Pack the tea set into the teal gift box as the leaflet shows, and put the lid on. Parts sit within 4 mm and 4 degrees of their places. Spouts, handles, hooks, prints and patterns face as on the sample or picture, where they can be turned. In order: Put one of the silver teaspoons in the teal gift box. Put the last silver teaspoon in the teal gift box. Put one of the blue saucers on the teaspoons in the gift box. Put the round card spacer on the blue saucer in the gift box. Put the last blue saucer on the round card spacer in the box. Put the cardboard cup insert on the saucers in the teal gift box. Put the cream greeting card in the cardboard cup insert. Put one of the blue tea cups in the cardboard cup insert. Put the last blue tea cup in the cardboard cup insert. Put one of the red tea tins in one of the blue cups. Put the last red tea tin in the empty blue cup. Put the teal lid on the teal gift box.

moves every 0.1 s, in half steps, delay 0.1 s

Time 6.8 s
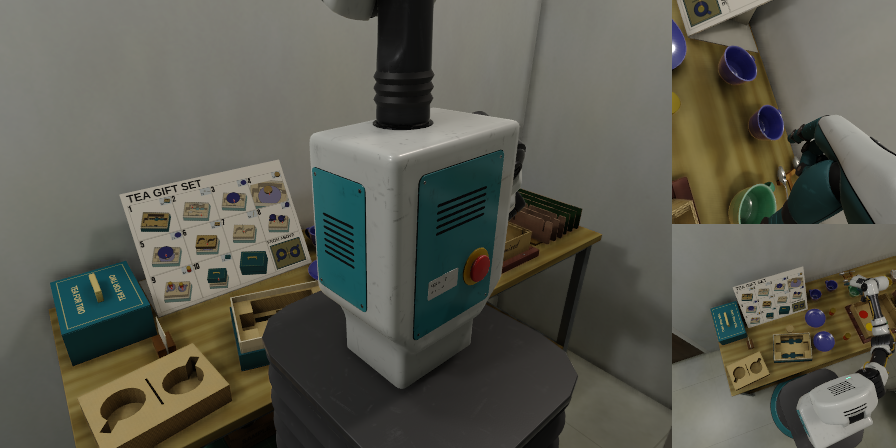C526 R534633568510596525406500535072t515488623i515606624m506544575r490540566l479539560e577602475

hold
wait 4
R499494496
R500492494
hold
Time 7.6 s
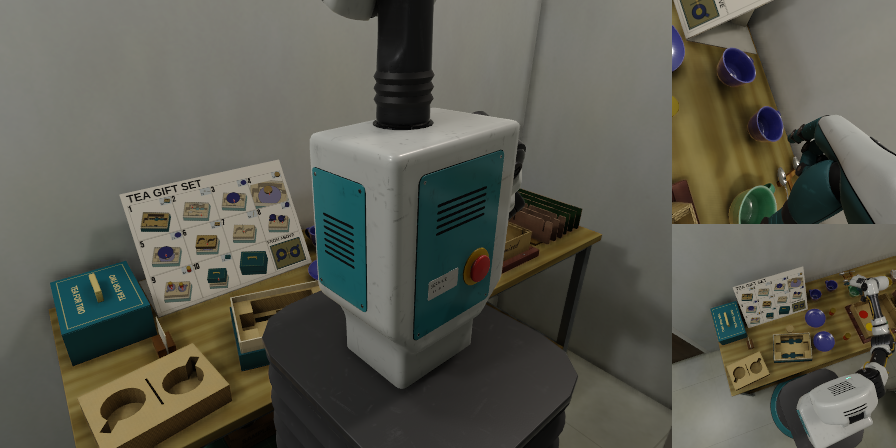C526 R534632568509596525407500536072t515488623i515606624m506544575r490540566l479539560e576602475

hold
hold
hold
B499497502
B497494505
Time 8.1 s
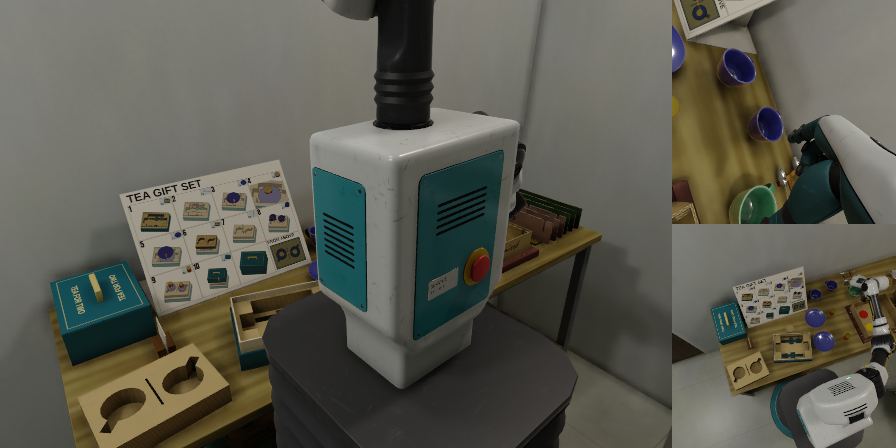C526 R534632567509596525407500536072t515488623i515606624m506544575r490540566l479539560e577602475

B496490508
B494487510
B493484512
B491481515
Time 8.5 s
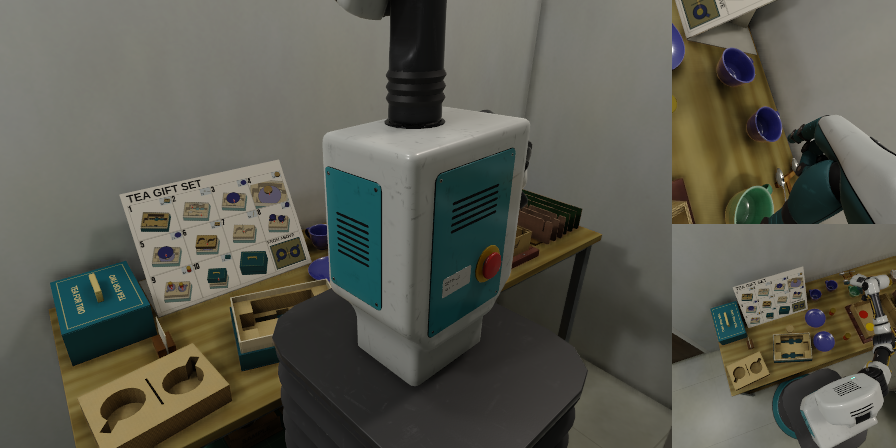C526 R534632569509596525406500533072t515488623i515606624m506544575r490540566l479539560e579602477

B490478518
B489475520
B489472522
B487470524
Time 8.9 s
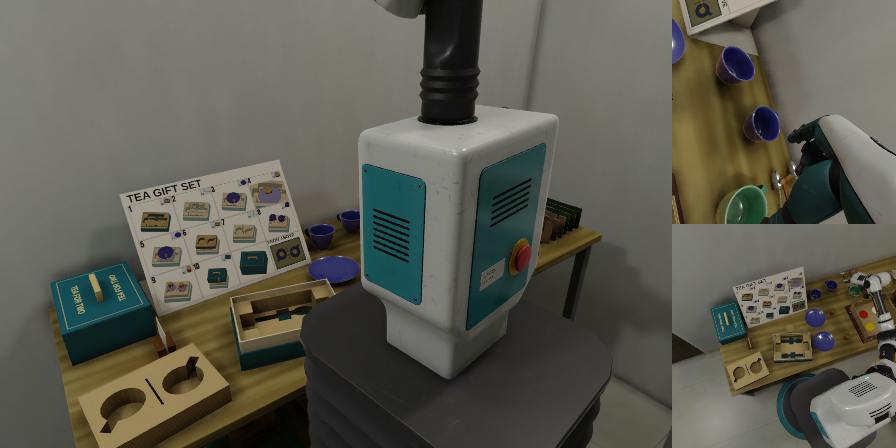C526 R534632573507596526404500528072t515488623i515606624m506544575r490540566l479539560e584602483

B486467526
B485466527
B485463529
B484462529
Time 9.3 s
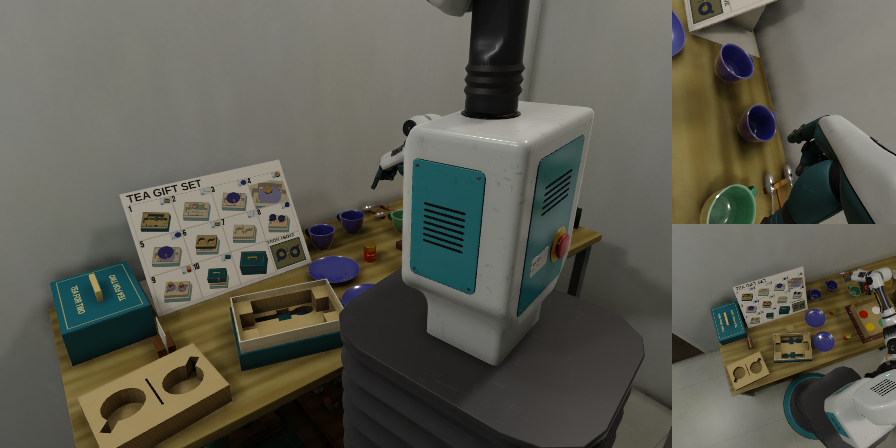C526 R534632578505596526402500520072t515488623i515606624m506544575r490540566l479539560e590602493

B484461530
B483459532
B483458533
B482458533
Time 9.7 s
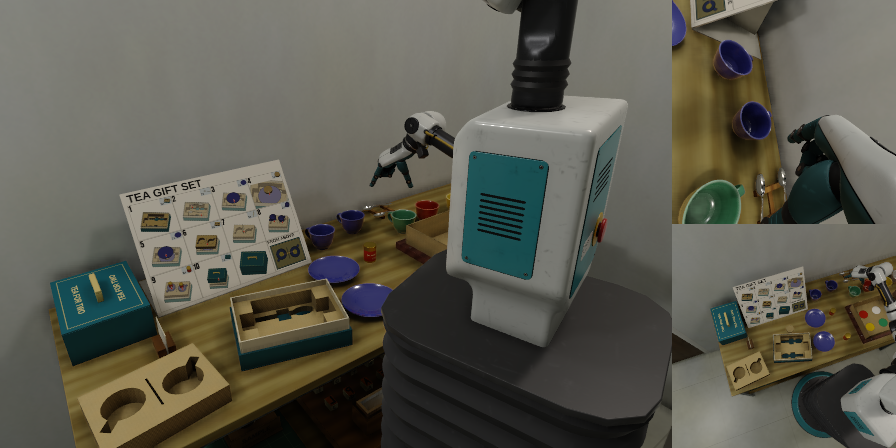C526 R533632585503596527401500511072t515488623i515606624m506544575r490540566l479539560e597602505

B482458533
B482457534
B483458533
B482458533
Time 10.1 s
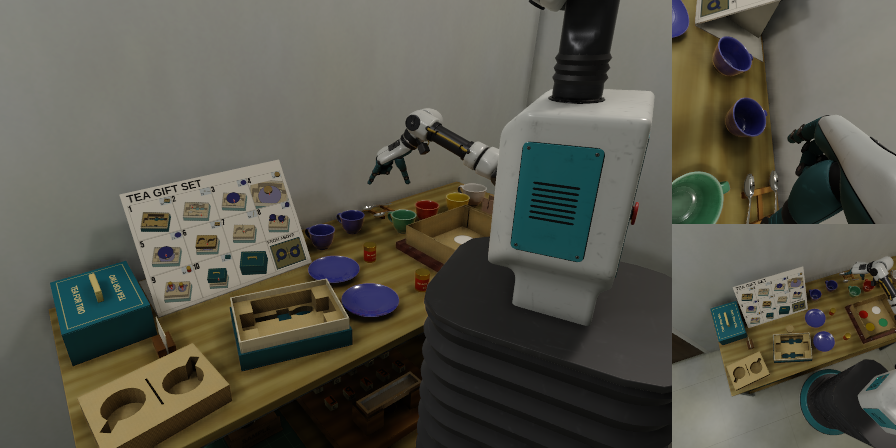C526 R531632591500596527400500501072t515488623i515606624m506544575r490540566l479539560e603602518

B483459532
B483460532
B484461530
B484463529
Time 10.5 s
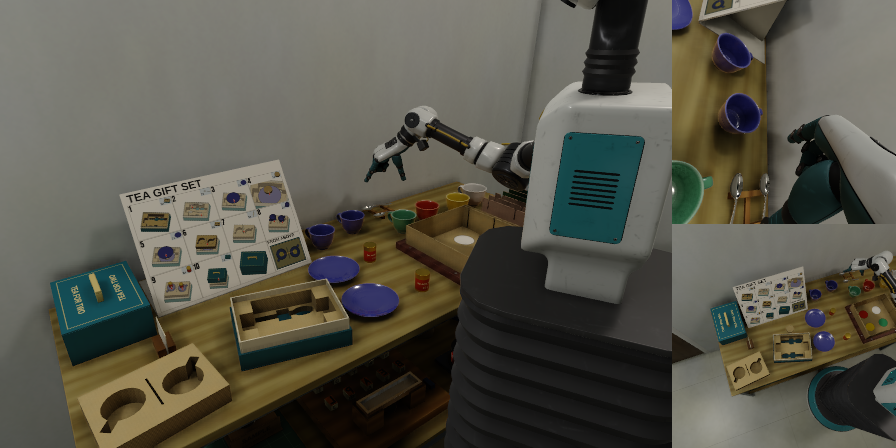C526 R529632598497596526400500491072t515488623i515606624m506544575r490540566l479539560e607602532

B485465528
B486467527
B487469525
B488471522
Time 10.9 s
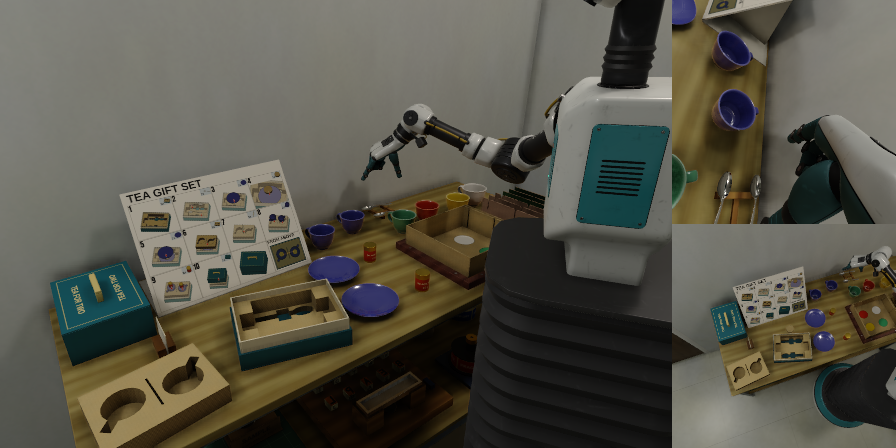C526 R527632603495596526401500483072t515488623i515606624m506544575r490540566l479539560e610602544

B489474520
B490477518
B491479516
B492482514
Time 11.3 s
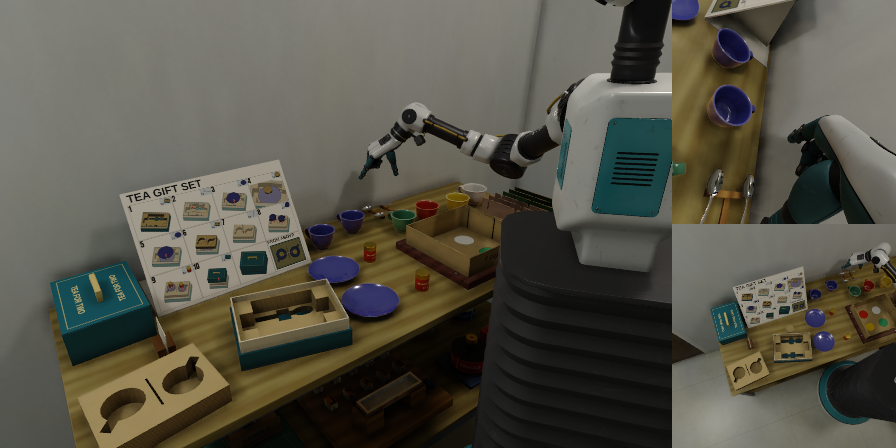C526 R525632607494596526403500477072t515488623i515606624m506544575r490540566l479539560e612602553

B494486511
B495490509
B497493506
B498496503
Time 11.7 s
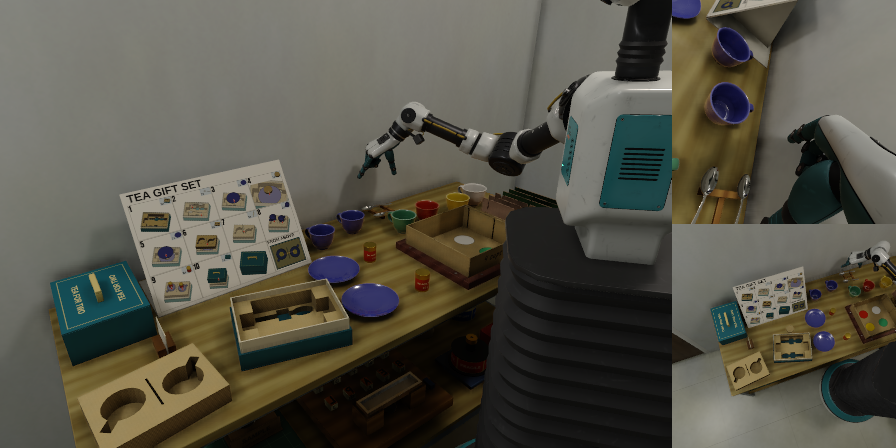C526 R523632609493596526403500474072t515488623i515606624m506544575r490540566l479539560e612602558

hold
hold
hold
R501500498
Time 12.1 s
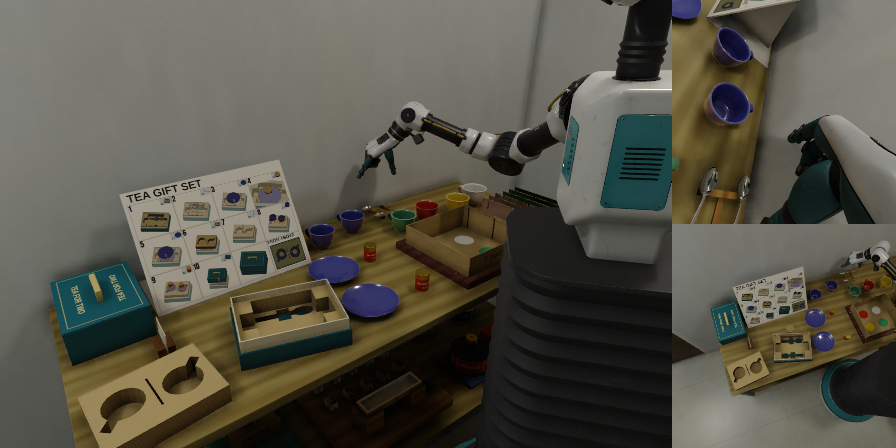C526 R523632608493596526403500474072t515488623i515606624m506544575r490540566l479539560e612602559

R502512499e499512502
R502528499e501530504
R503546497e503546505
R501554496e503550505
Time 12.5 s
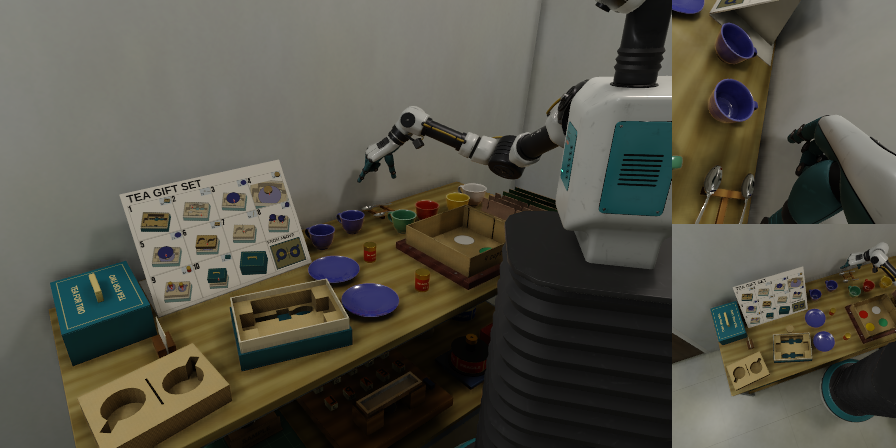C526 R524637609493596526403500474072t515488623i515606624m506544575r490540566l479539560e613605559

R501548498500500500500e503546505
R501542498e502544507
R501540498e502542507
R501538496e504540507
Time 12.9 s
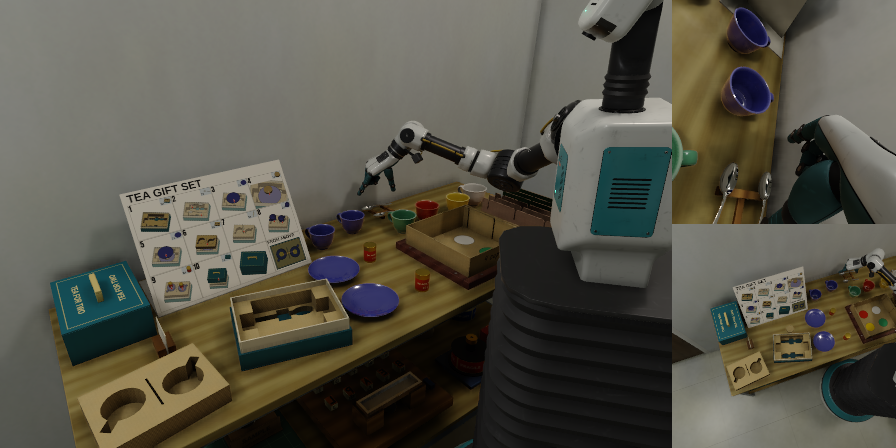C526 R523648609493596525403500474072t515488623i515606624m506544575r490540566l479539560e613615560

R501534496e506538508
R503532497e507536510
R502522499e506530514
R502504499
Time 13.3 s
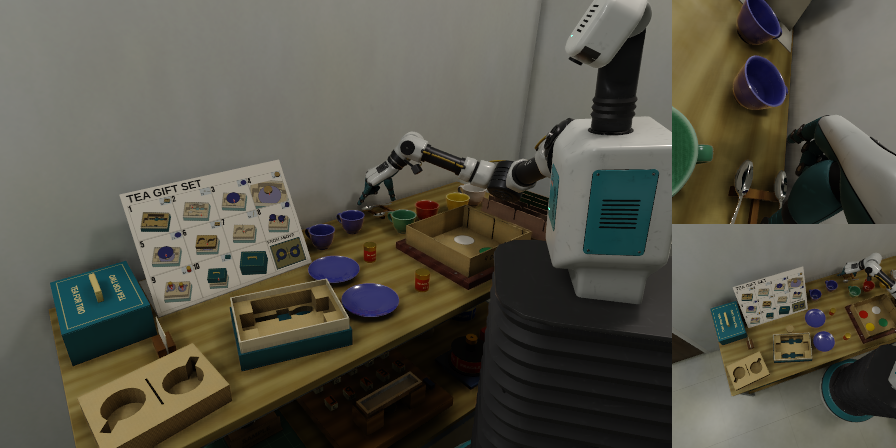C526 R523656608493596525403500474072t515488623i515606624m506544575r490540566l479539560e615623562

hold
hold
hold
hold
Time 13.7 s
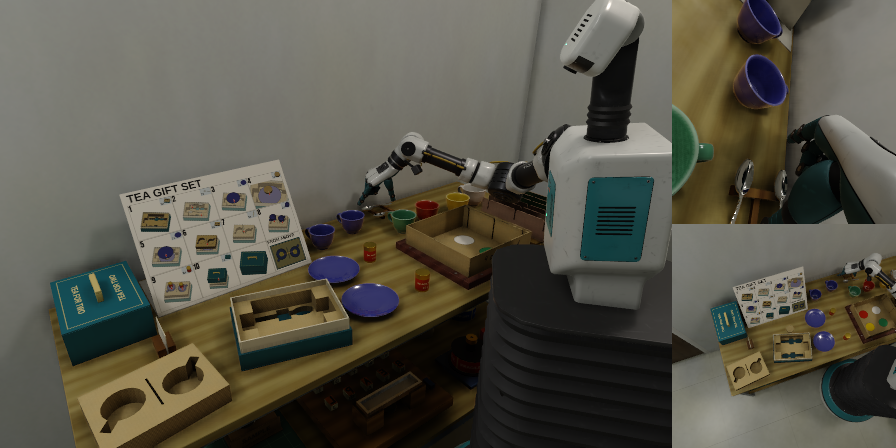C526 R523656609493596526403500474072t515488623i515606624m506544575r490540566l479539560e616625563

R501498498
R503498503500498500500t500511502i500489502
R513500512500492500500t500508502i500492502m500500499r500500499l500500499
R519504520500488500500l500500499
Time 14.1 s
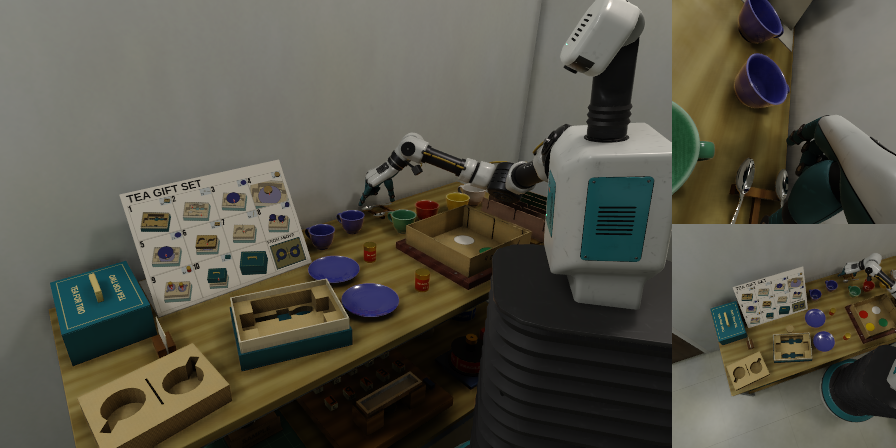C526 R524657609493597525404500473062t515494625i515599625m506544575r490540566l479539560e615625563

R522508523498488499500t500503500i500497500l500500501
R522510523498488499500l500500501
R519512522498488499500m500500501
R516512517498488499500t500510501i500490501m500500499l500500499
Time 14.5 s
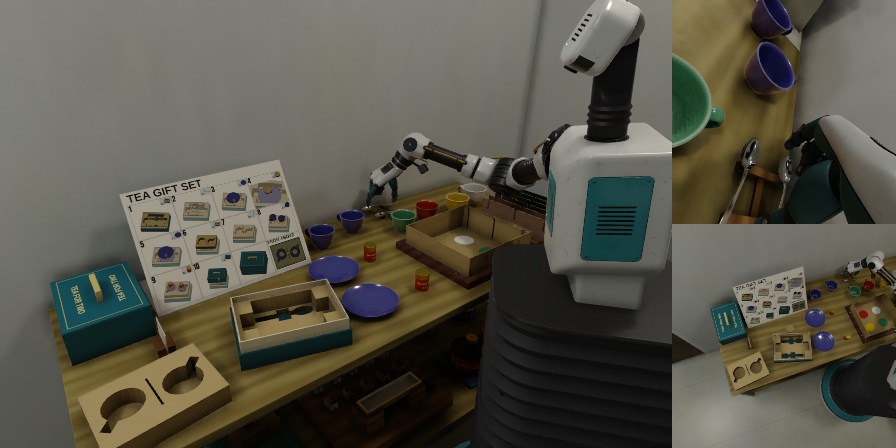C526 R528659614491597524407500464056t515498625i515594626m506544574r490540566l479539560e616622565

R515512513498490499500t500501500i500501500m500500501r500500501l501500500
R512508510500494500500t500506500i500493500m500500499r500500499l501500499
Rt500496499i500505499m500500501r500500501l501500500
hold
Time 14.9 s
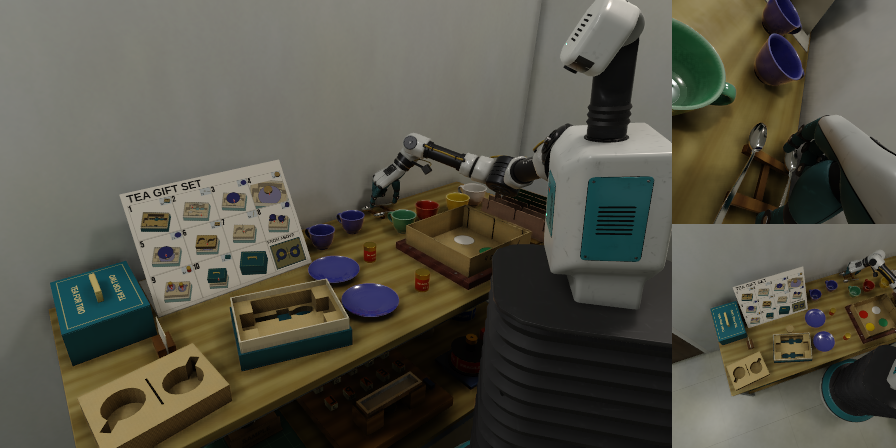C526 R530662618490597522409500459047t515504625i515589626m506544574r490540565l479539559e614620565

Rr500500501
hold
R501498496
R503508497500498500500
R503520497
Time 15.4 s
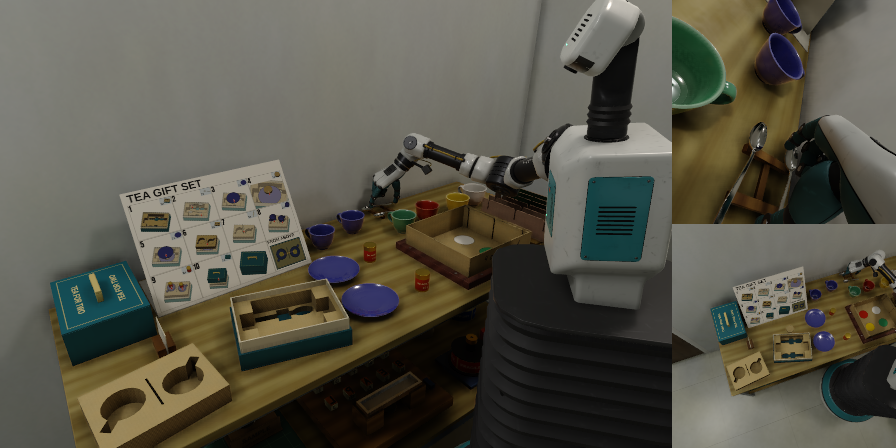C526 R530662617490597522409500459054t515500625i515594625m506544575r490540566l479539559e614621565

R503524497500498500500
R503520497
R502516499
R502512499
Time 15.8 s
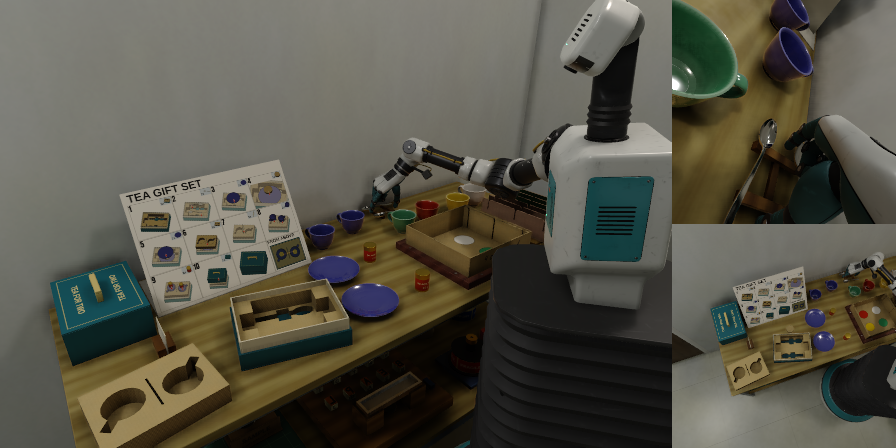C526 R530666617490597522409500458054t515500625i515594625m506544575r490540566l479539559e614622564

R501504496
hold
hold
hold
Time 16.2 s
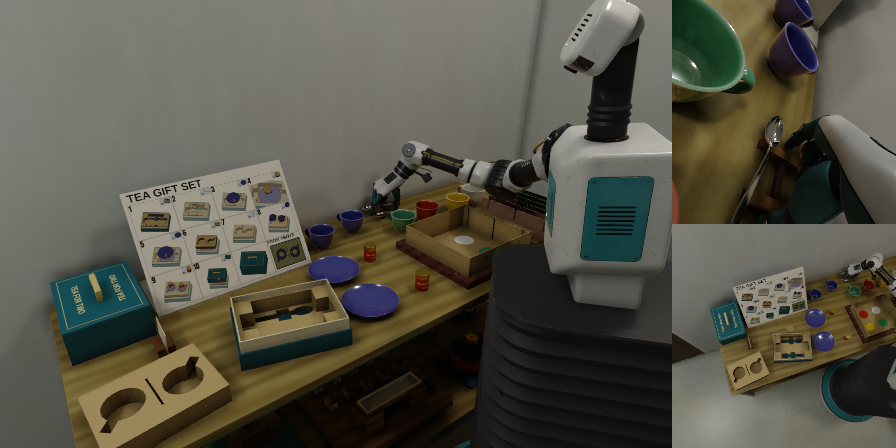C526 R530669617490597522409500458054t515500625i515594625m506544575r490540566l479539559e613623564

Rt500504500i500495500
hold
Rt500504500i500495500
Rt500504500i500495500
Rt500504500i500495500
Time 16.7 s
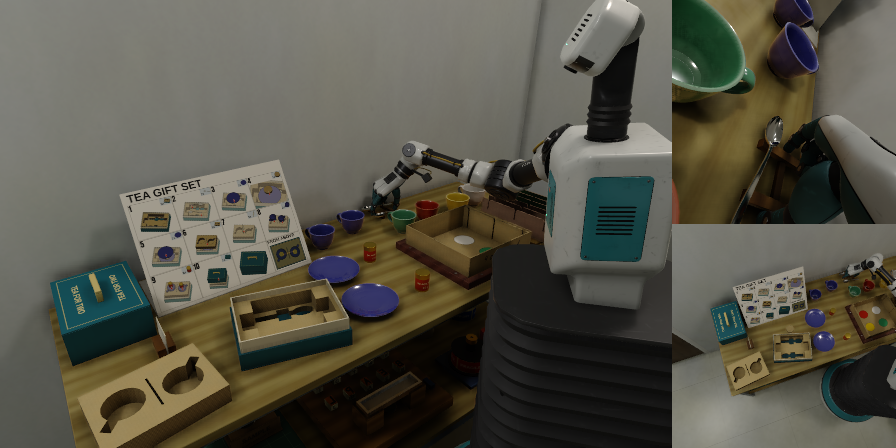C526 R530669617490597522409500458047t515504625i515589625m506544575r490540566l479539559e613623564

Rt500504500i500495500
Rt500501500i500498500
Rt500506500i500494500m500500498r500500498l500500499
Rt500510500i500490500m500500497r500500497l500500497
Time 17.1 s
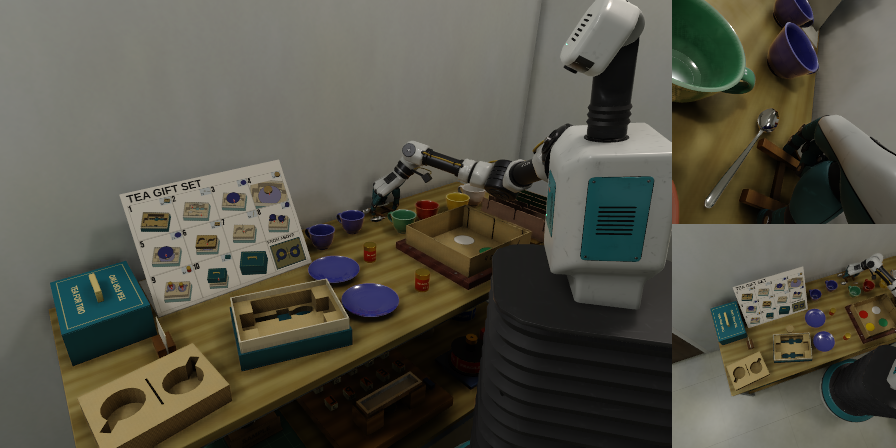C526 R530669617490597522409500458044t515505624i515586625m506544574r490540566l479539559e613623564

Rm500500497r500500497
Rt500511500i501489500m500500497r500500497l501500497
Rm500500497r500500497
Rm500500497r500500497l501500498
Rm500500497r500500497l500500498
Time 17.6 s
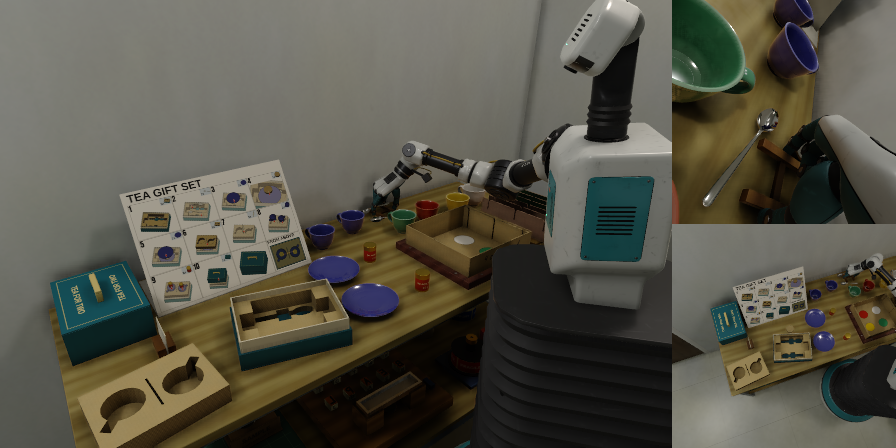C526 R530669617490597522409500458043t515506624i515585626m506544570r490540562l479539556e613623564

hold
R502496499500498500500m500500497r500501497l500500498
R505496497500494500500
R510496495500490500500m500500497l500501498
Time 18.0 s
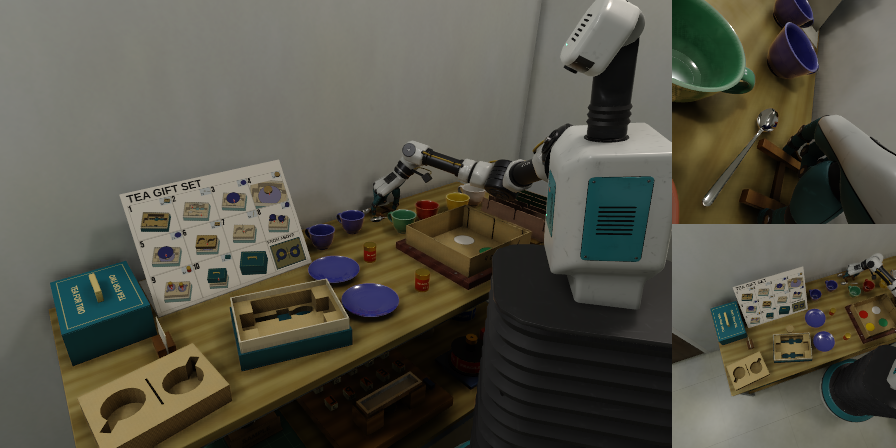C526 R530669617490597522410500457043t515506624i515585626m506544566r490540559l479539553e613623564

R514496494500486500500
R517496492500482500500m500501498r499501499l500501499
R517496490500476500500
R519496491500474500500
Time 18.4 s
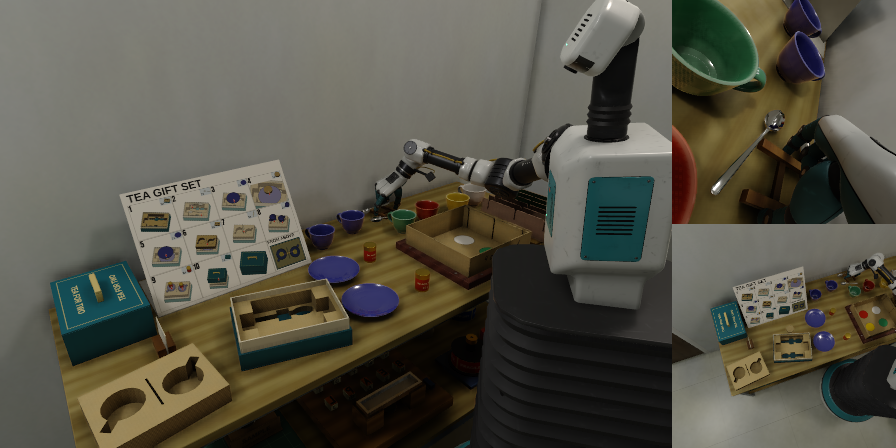C526 R532669617487597521414500449043t515506625i515585626m506544563r490541557l479540551e613622565

R521496492500474500500r500502499l500501500
R521496492500474500500
R522496490500474500500
R522496490500474500500
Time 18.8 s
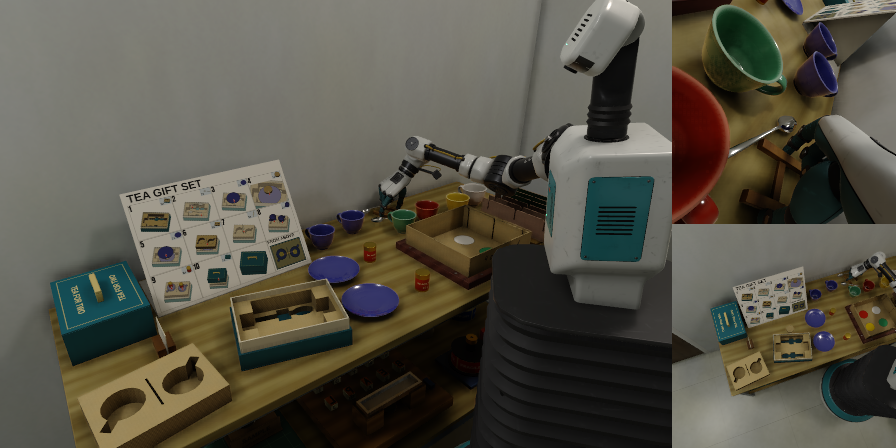C526 R536669615484597518425500434043t515506625i515585626m506545563r490543556l478541551e613620565

R521496492500474500500
R521496492501474498500
R520496489501474498500
R520496489500474500500
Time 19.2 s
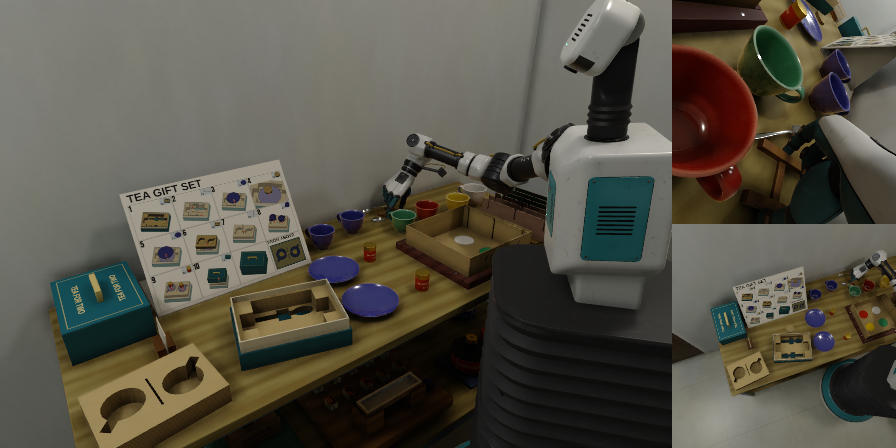C526 R540669614481597515438500421043t515506624i515585626m506545563r490543556l478542551e611618566

R519496491500476500500
R517496492500480500500
R514496494500484500500
R512496493500486500500
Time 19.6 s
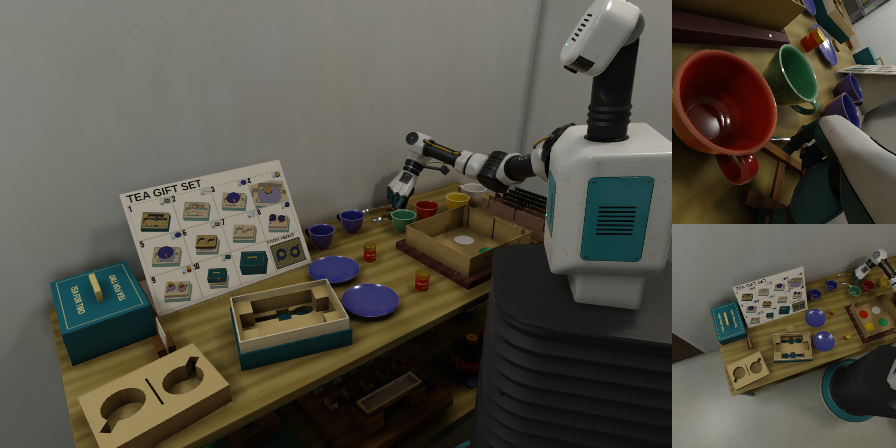C526 R543669613478597511452499412043t515506624i515585626m506545563r490543556l478542551e608617566

hold
hold
hold
hold
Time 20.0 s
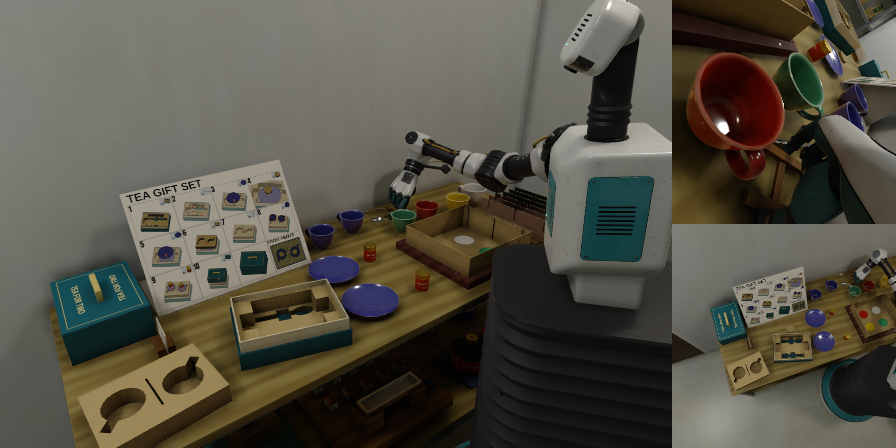C526 R544669612478597510458499409043t515506624i515585626m506545563r490543556l478542551e607617566

hold
Rt501506500i500494500
Rt500501500i500499500
Rt500498500i500502500
Rt500496500i500504500
Rt500493500i500508500m500499502r500499502l500499501
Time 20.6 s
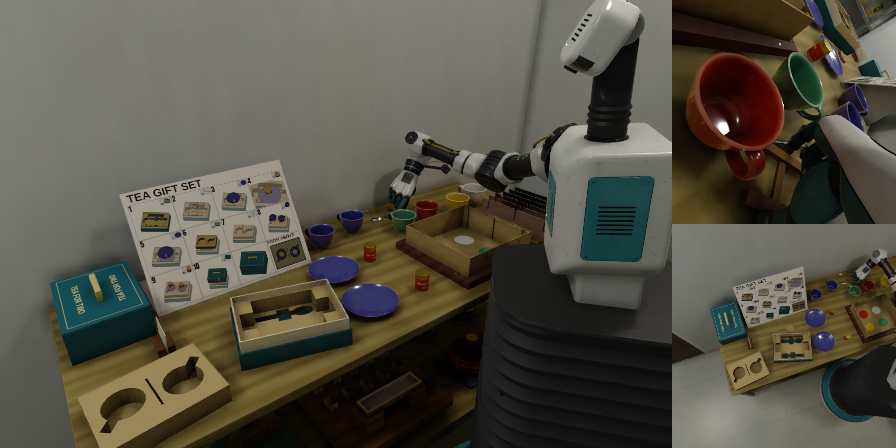C526 R544669612478597510458499409045t515505624i515586626m506545563r490543556l478542551e607617566

Ri500508500m500499506r500498504
Rt500497500i500505500r500497505l501498505
Rm500500506r500499506l501499503
Rm500500506
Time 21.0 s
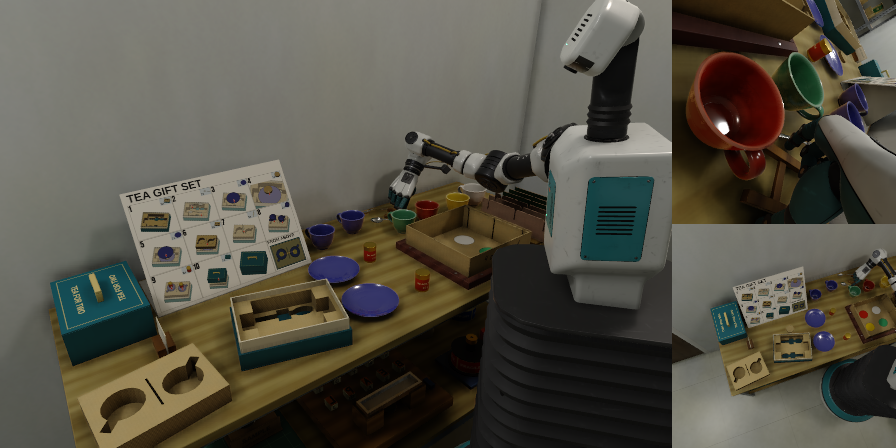C526 R544669612478597510458499409056t515498624i515595626m506544568r490541560l478540553e607617566

Rr500501503l500500502
R503494497r500500502
R503492497m500500501r500500502
R503484497l500500502
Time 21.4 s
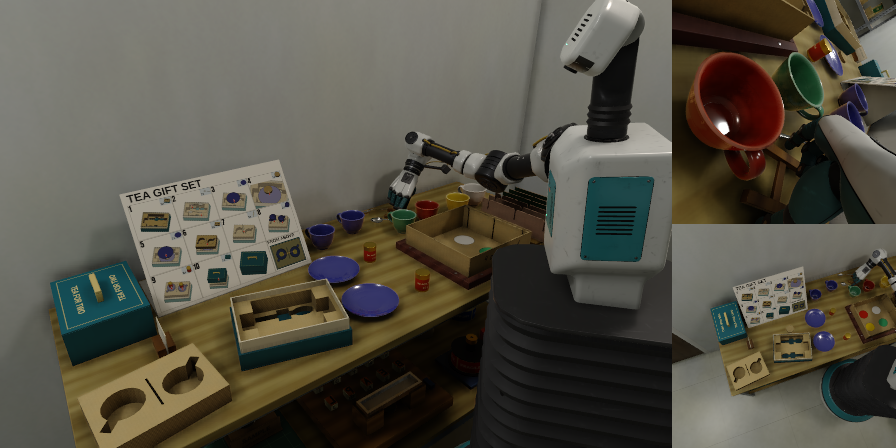C526 R544669612478597510458499409056t515499624i515595626m506544574r490541565l478539557e607617566

R501476496
R503466497
R503458497l501500501
R503462497
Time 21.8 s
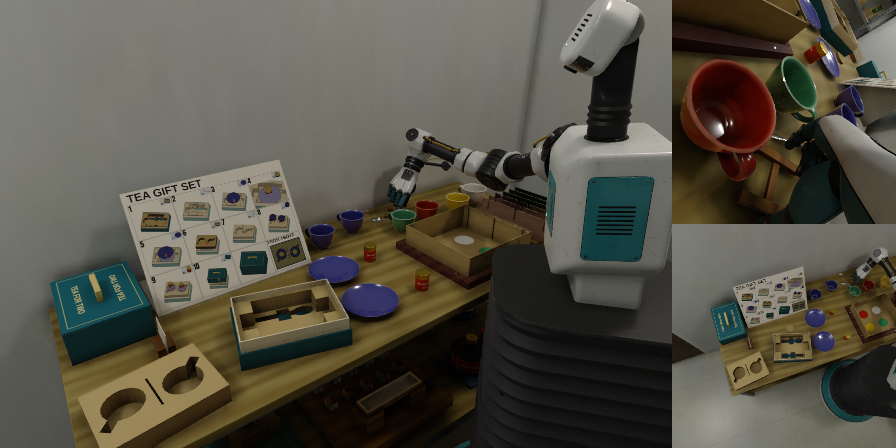C526 R544665612478597510458499409056t515499624i515595626m506544574r490541566l478539558e608616567

hold
hold
hold
R496490491504514493500
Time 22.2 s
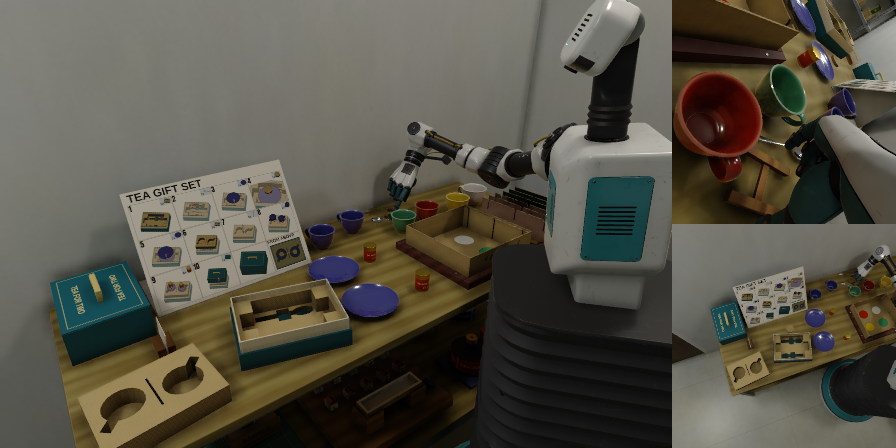C526 R544661612478597510458499409056t515499624i515595626m506544574r490541566l479539559e609615568

R489484487506526487500
R485484481504532485500
R482486482503534484500
R482488482503534484500
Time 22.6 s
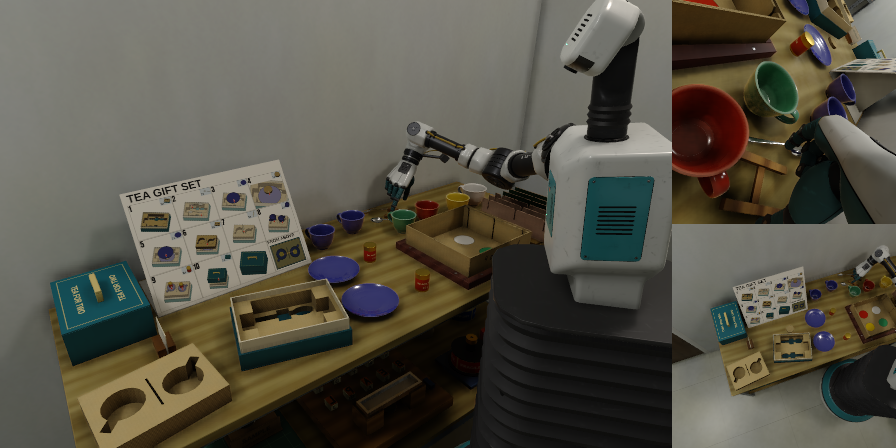C526 R543659611487598515445505416056t515499624i515595626m506544574r490541566l479539559e612616567

R482490484503534484500
R482490484501534484500
R482490484501534484500
R482490484498534485500
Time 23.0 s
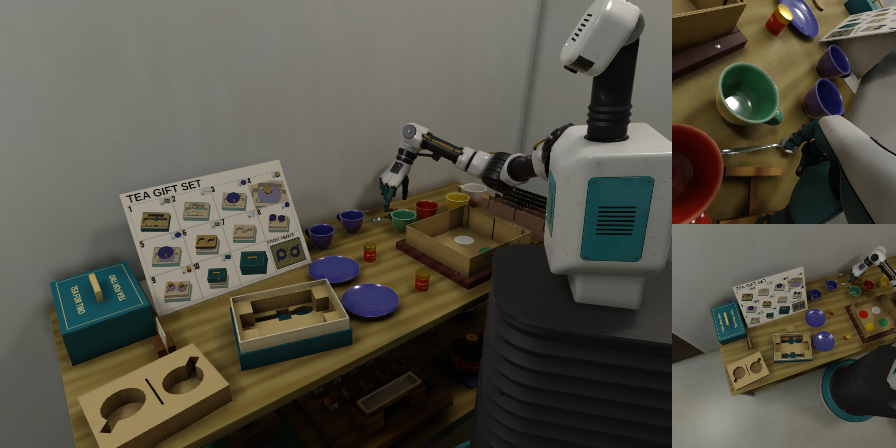C526 R539658608502598517428514432056t515499624i515595626m506544574r490541566l479539559e611619566

R482492484498534485500
R482494484498534485500
R483496487498532485500
R490496491498520491500
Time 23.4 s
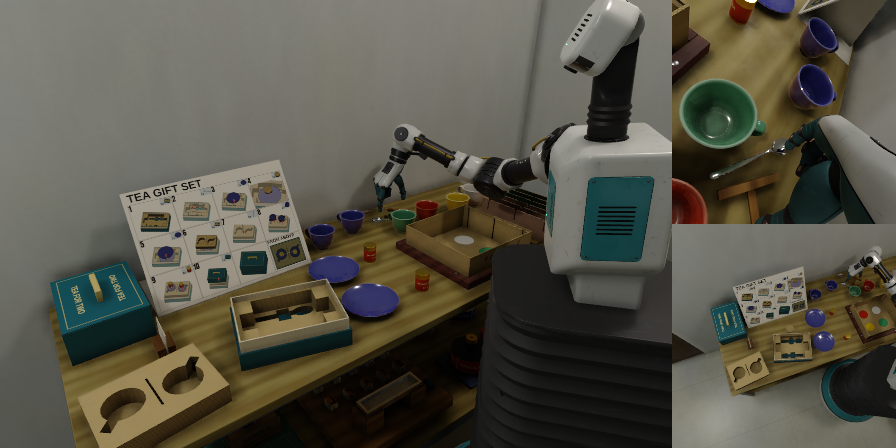C526 R536657606517598513416522451056t515499624i515595626m506544574r490541566l479539559e605622563

hold
hold
R505496497500500500500
hold
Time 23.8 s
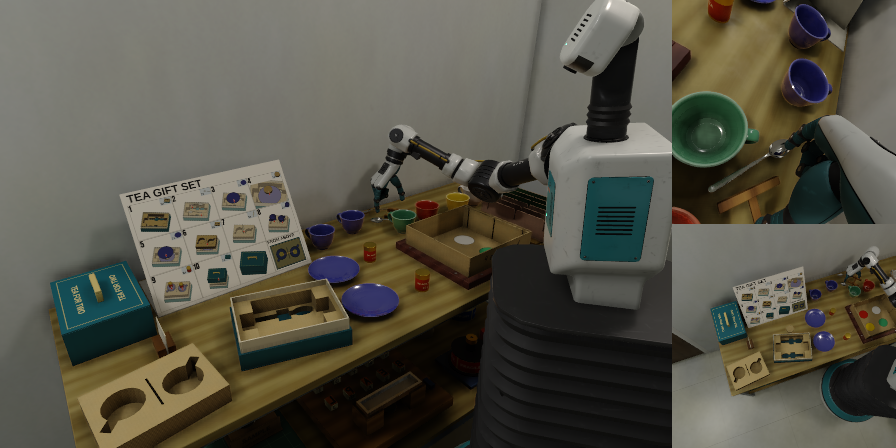C526 R534657605522597511412525458056t515499624i515595626m506544574r490541566l479539559e602623562

hold
R500510500
R500522500
R500528500
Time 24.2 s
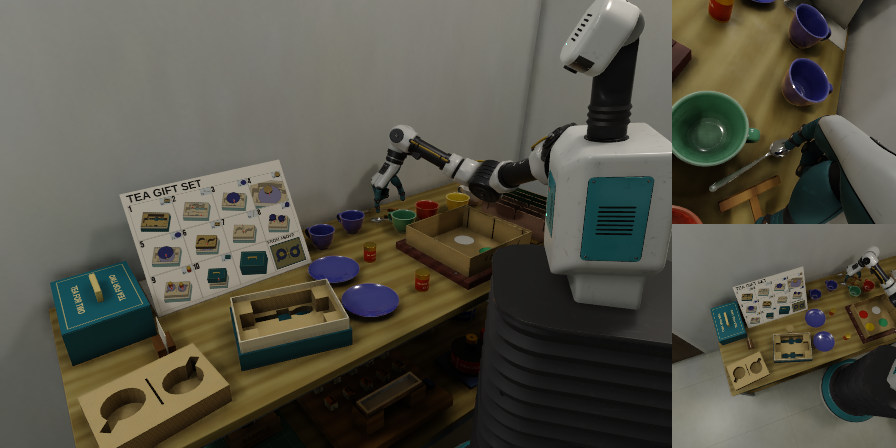C526 R534658605522597511412525458056t515499624i515595626m506544574r490541566l479539559e602623561

R502522501
R502518499
R501514496
R501510496
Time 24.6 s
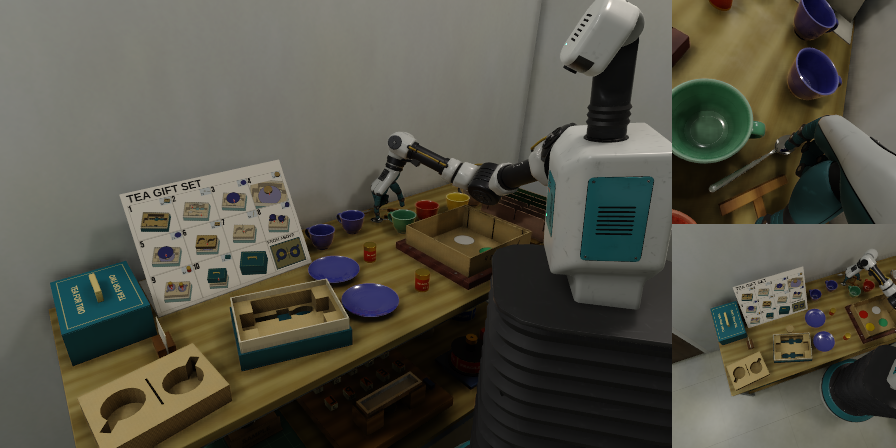C526 R534663605522597510413525458056t515499624i515595626m506544574r490541566l479539559e601624560

R501508498
R499504498
R494502498
R488502499
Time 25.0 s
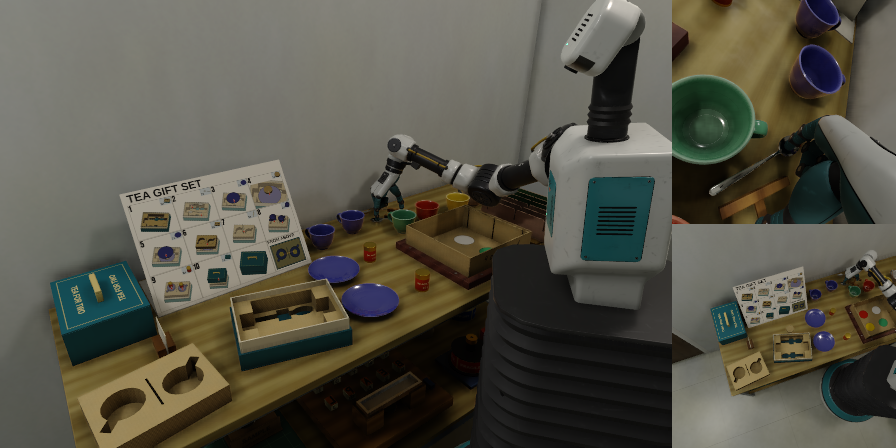C526 R534665605522597510412524458055t515499624i515594626m506544574r490541566l479539559e601625560

R484502497i499502499
R480502496
R478502498i499503499
R478500498i499503499
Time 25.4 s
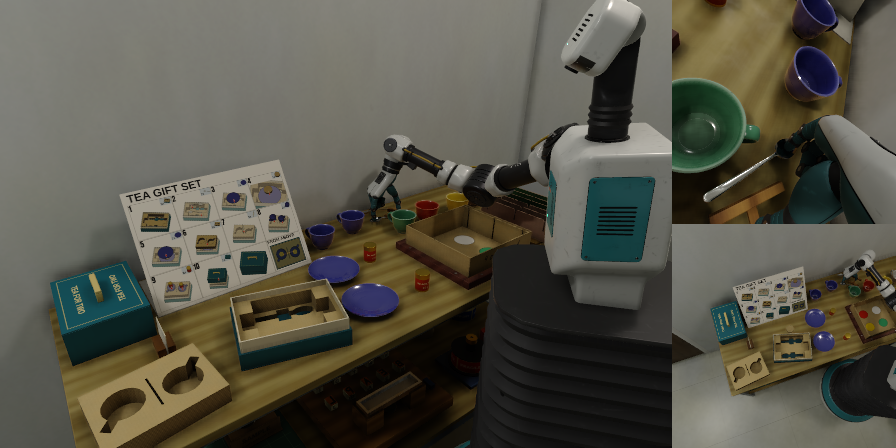C526 R531665605521597510412524458055t515499624i515593626m506544574r490541566l479539559e596625558

R478500496
R480500496i499506499
R483498495i500506499
R487498496i500507499
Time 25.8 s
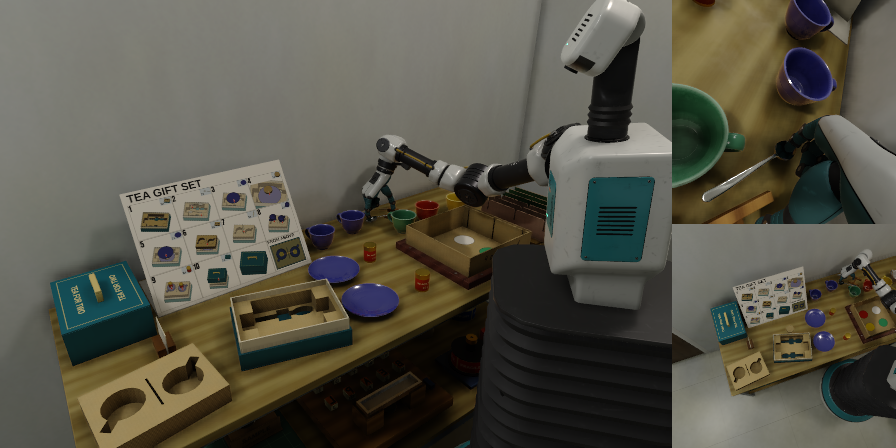C526 R526665605522597510412524458054t515499624i515591625m506544574r490541566l479539559e590623556

R490498497
R495496496i500506500
R499492496
R501486496
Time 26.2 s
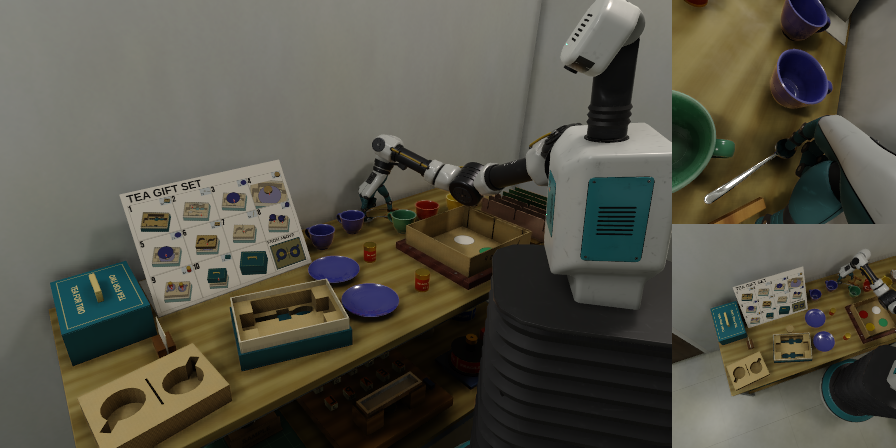C526 R524665605522597510412524458056t515499624i515595625m506544574r490541566l479539559e587622556

R503476497
R507468498i500499500
R511464499i500497500
R519464499i500496500
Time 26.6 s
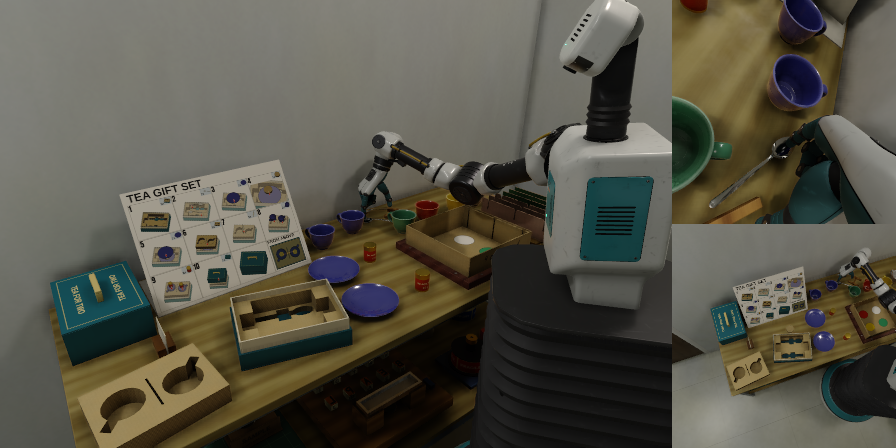C526 R524662605522597511412525458057t515499624i515599625m506544574r490541566l479539559e587622556

R525464499
R521474498
hold
hold
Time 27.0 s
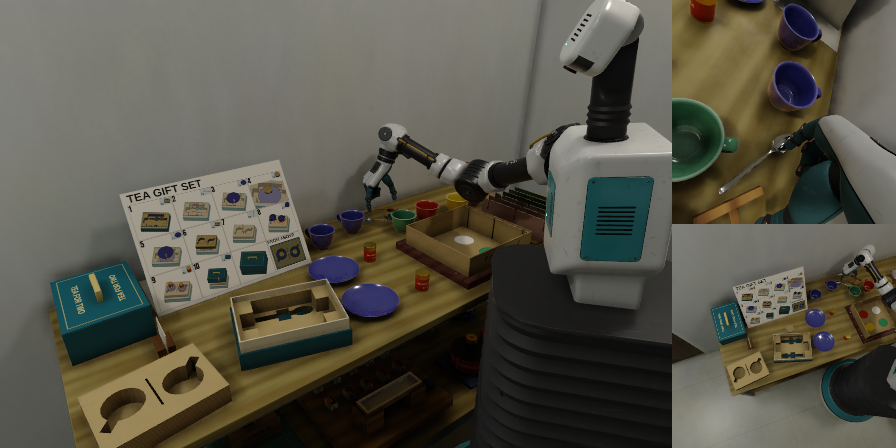C526 R528656606522597511412525458055t515499624i515595625m506544574r490541566l479539559e592621559

hold
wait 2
Rt500499500i500502500
Rt500496500i500505500
Rt500492499i500509499
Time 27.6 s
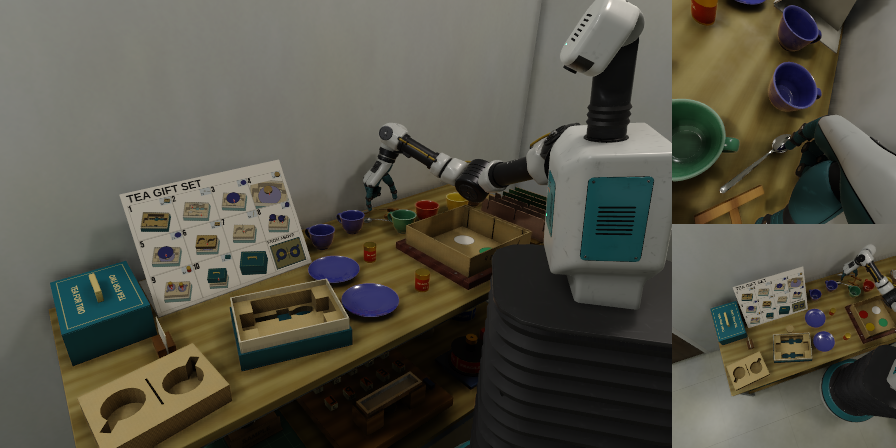C526 R528656606522597510413525458057t515498624i515596625m506544574r490541566l479539559e592621559

Rt501491499i501508499
hold
hold
Rt500499500
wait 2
R501490498501516498500t500506501i500495501
